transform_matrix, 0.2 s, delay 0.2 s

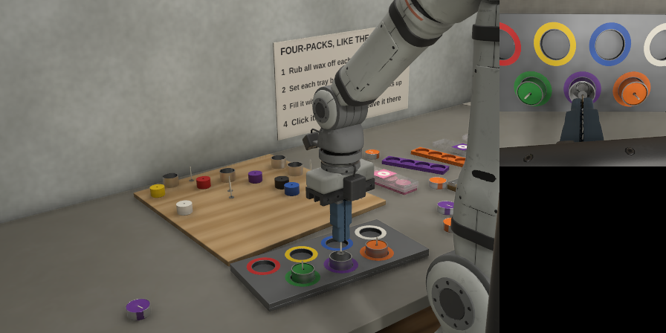R 352 -15 78, 0 0 -100, 0 -100 0, 2. Base. Camera -315 558 529, 81 -48 -35, -53 -84 -6
matrix: 1.000 -0.004 -0.003 0.352 -0.004 -1.000 -0.003 -0.015 -0.003 0.003 -1.000 0.078; gripper: 0.002
base: 0.000 0.000 0.000

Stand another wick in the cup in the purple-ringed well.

matrix: 1.000 -0.005 -0.003 0.351 -0.005 -1.000 -0.003 -0.014 -0.003 0.003 -1.000 0.061; gripper: 0.004
